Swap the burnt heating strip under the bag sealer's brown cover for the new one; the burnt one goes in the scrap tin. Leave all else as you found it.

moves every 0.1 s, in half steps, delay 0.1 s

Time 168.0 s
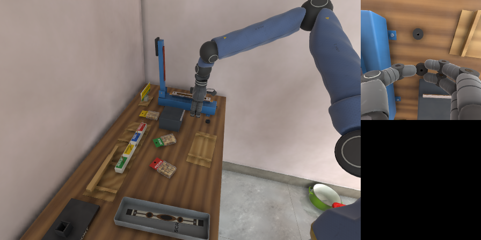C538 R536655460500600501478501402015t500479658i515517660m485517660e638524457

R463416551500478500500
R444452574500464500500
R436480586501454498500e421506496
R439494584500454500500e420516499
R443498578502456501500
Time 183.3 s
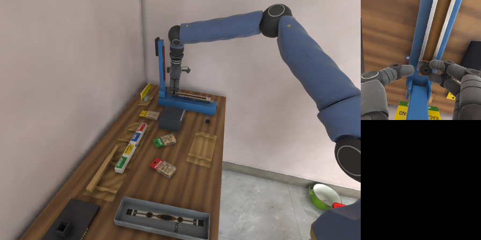C538 R503650504501600500496500400030t500474658i515528661m485525660e599534454

R479496499i500495500m500499500
Ri500493498
Ri500493498m500501500
R505492493i500492497
R502494471
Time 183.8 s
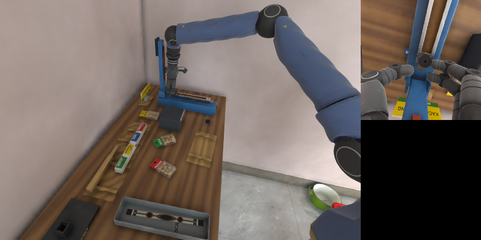C538 R500650504500600500495500400029t500474658i515527661m485524660e597534453

R504494457i500493497
R523494472i500499500
R542494496i500502501
R555498494t500504499i500503501
R557498488t500506498
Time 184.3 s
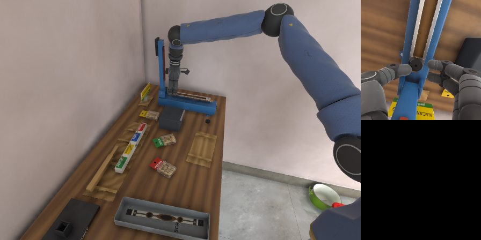C538 R505650499500600501496501400034t500467660i515523660m485525660e605532455

R539498509t500510498
R510496533500492500500t500509497
R481502525501458498500t500502499
R465502503501424498500t500498500
R475496493502410501500
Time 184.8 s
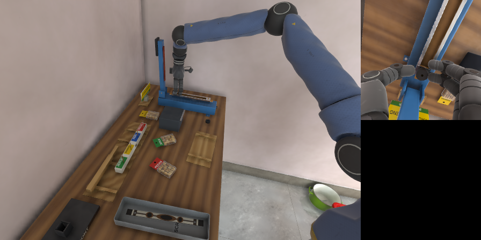C538 R505651503501600500526500404026t500476658i515524660m485525660e601530453

R493492495501416503500
R504492499501452503500
hold
hold
hold
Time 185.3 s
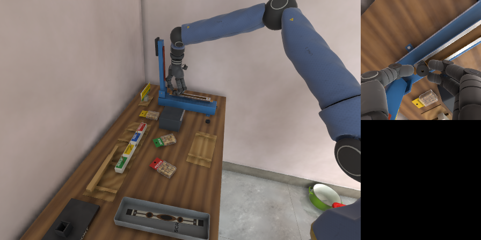C538 R504650503500600500562500421028t500474658i515524660m485525660e599526449

R501496496500500500500
Rt500501500m500499500
Rt500505500i500495500m500495500
hold
Rt500504500m500495500
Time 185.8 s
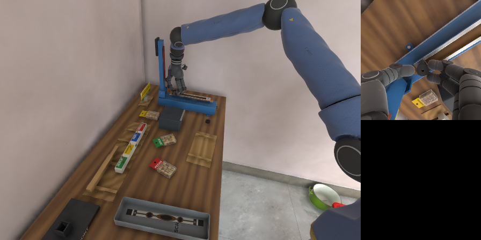C538 R504650503500600500562500421021t500478658i515521660m485522660e599526449

Rt500503500i500495500m500498500
Ri500501500m500500499
R503496499t500498500i500499500m500499499
Rt500504497i500495497m500494497
Rt500510494i500490495m500489495
Rt500508495i500492496m500491496
Rt500507496i500492496m500492496
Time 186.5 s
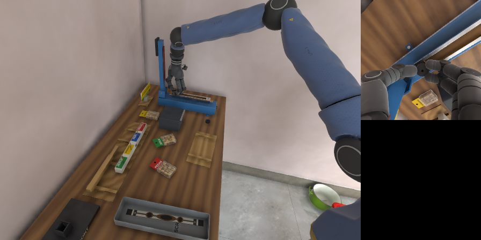C538 R504651503500600500562500421015t500481657i515518659m485519659e599526449

R503494499500514500500t500508496i500491496m500491496
R504494499500538500500t500510495i500490495m500489495
R504494499500554500500t500511494i500489494m500488494
R504494499500558500500t500512493i500489494m500487493
R503494497500558500500m500487494
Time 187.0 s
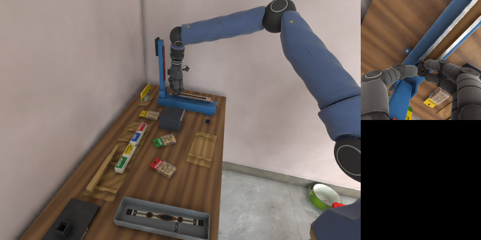C538 R505651503500600501531501405013t500482657i515517659m485519659e602530453

R503494497498558499500
R503494497498548499500
R503494499500532500500
R503496499500484500500
hold
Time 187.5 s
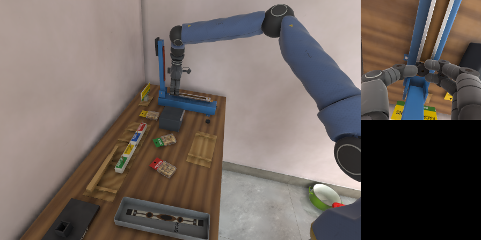C538 R505651503500600501506501400013t500482657i515516659m485519660e603533455

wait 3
Rt500506497i500495497m500493497
R503494499t500499500i500499500m500499500
Rt500498500i500501500m500501500
R503492499t500497500i500503500m500502500
R503488499t500497500i500504500m500503500
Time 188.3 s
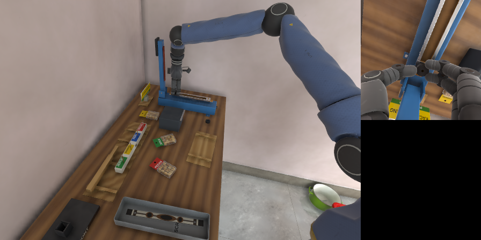C538 R505650503500600501509501400018t500480657i515519660m485521660e603533454

R503482497t500492500i500509499m500508499
R502468494t500492501i500511499m500509499
R506458494m500506500
R521458482t500497501i500503500m500502500
R537462466500498500500
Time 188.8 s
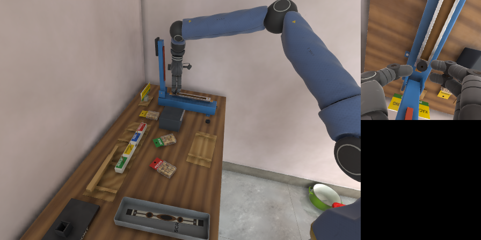C538 R506644502500600501509501400036t500471658i515529660m485529660e603529453

R553472453500490500500t500499501e550468496
R562486443500480500500e557466495
R568492439498470499500m500499500
R580496429499446497500
R592496418499422497500
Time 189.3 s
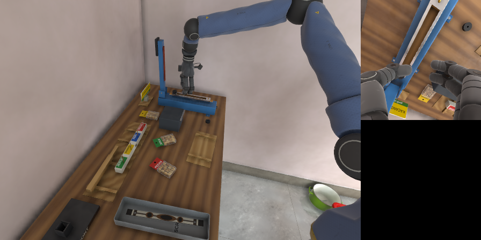C538 R524640486500600501536501407036t500470659i515529659m485529660e626517451

R599496412499408497500
R596498413499404497500
R594512414498408499500
R587532422498422499500
R562558445496446499500
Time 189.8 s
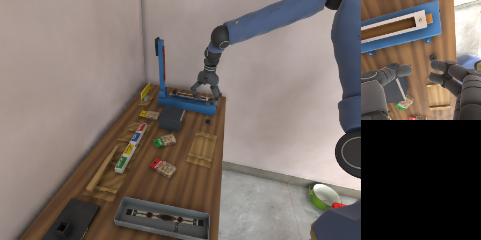C538 R550643462499600501594501465036t500470659i515529659m485529660e648503442

R533576471497470497500
R512572489499488497500
R504556495
R501536496
R501522496
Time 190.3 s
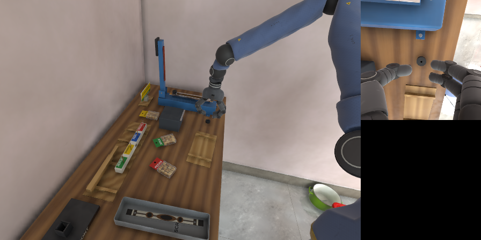C538 R554660459501600500598499478036t500470659i515529659m485529660e645510448

R503514499
R502508501
hold
hold
hold
R501512498501500503500
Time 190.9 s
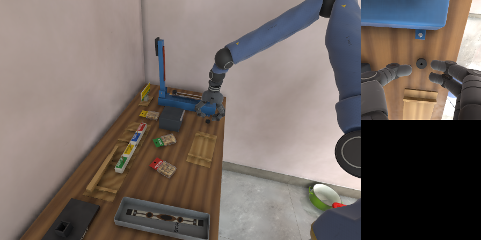C538 R554663459501600500598499478036t500470659i515529659m485529660e644512449

R500526500
R499526502
R500518500
R503512499
R503508497
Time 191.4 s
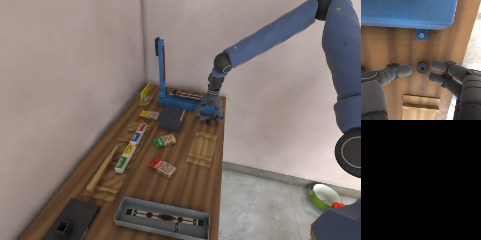C538 R554669459500600500598500478036t500470659i515529659m485529660e642515451

R503504499
R503502499
hold
hold
hold
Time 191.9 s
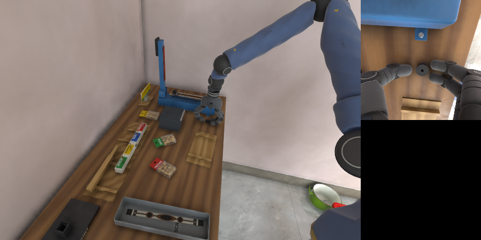C538 R554671459500600500598500478036t500470659i515529659m485529660e642516452

Rt500505500i500496501m500495501
hold
Ri500495500m500495500
Rt500503500i500495500m500495500
Ri500495500m500495500
Rt500503500i500495500m500495500
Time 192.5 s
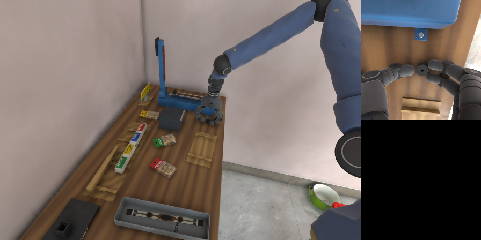C538 R554671459500600500598500478023t500476659i515522660m485521660e642516452

Rt500503500i500495500m500495500
Rt500504500i500495500m500495500
Rt500499500i500495500m500495500
Rt500500499i500499499m500499499
Rt500504497i500498498m500497498
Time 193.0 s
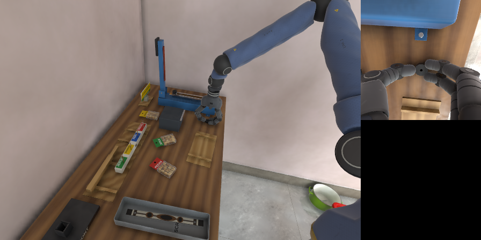C538 R554671459500600500598500478017t500477659i515517661m485516661e642516452

Rt500508496i500497497m500496497
R501496498i500496497m500495497
R501492498t500507497i500494498m500494497
R503484499
R503474499
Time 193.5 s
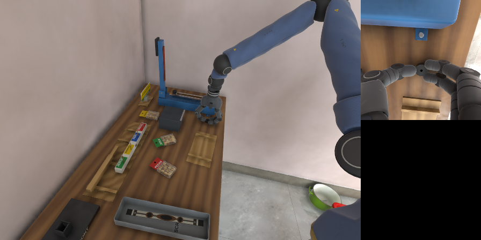C538 R554670459500600500598500478015t500479658i515517659m485516660e642515451

R503464499
R501452498500498500500
R501438498
R503430497
R504418508500504500500
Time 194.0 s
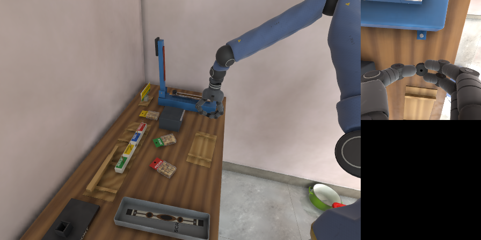C538 R554656459500600500598500479015t500479658i515516660m485516660e647508446

R503404522500510500500
R505414546500516500500
R507442577500522500500
R506472591498524499500
R505490589500526500500
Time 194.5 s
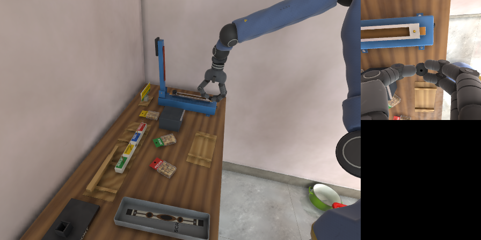C538 R555638472499600500594501465015t500479658i515516660m485516660e652501440

R505498576502522501500
R507498560502514501500
R506498542502508501500
R504500525
R502502511
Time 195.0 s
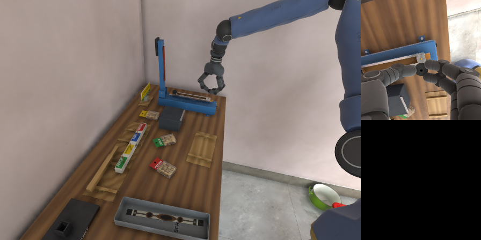C538 R556638490499600500588501452015t500479658i515516660m485516660e649505443

hold
hold
hold
R501510496
R502524494
R503530497
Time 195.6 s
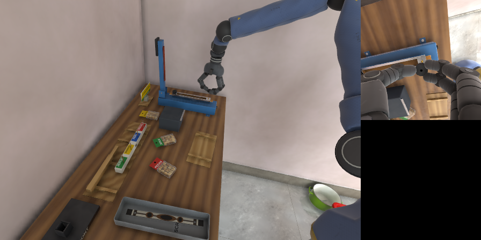C538 R556641491499600501588501452015t500479658i515516660m485516660e648506445

R503530497
R501520496
R501510498
hold
hold
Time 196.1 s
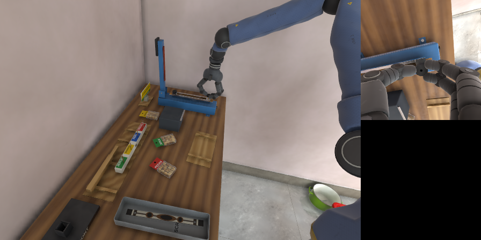C538 R556647491499600500588501452015t500479658i515516660m485516660e648509447

hold
R503498497
R501500496
R501502498
R501504498
R503506499
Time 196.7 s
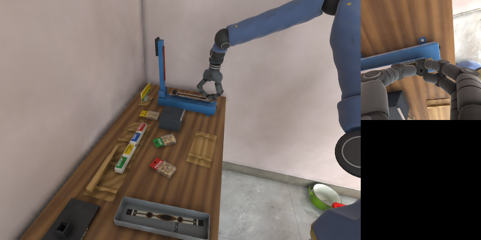C538 R556648490499600500588501452015t500479658i515516660m485516660e648509447

R503506499
R503506499
R501506498
R503496499
hold
